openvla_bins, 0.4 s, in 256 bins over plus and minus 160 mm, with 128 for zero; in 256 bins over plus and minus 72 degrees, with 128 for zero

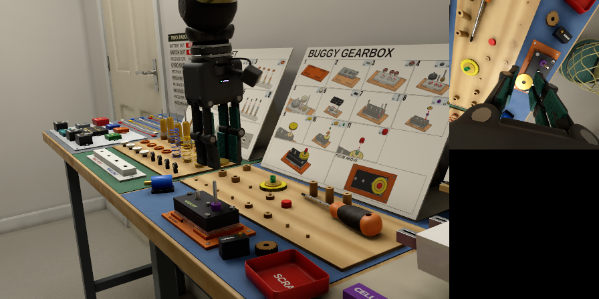R -9 5 737, 7 97 25, -79 21 -58, 31. Camera 291, -6 -97 -24

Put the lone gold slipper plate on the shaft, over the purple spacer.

123 139 95 129 138 130 58
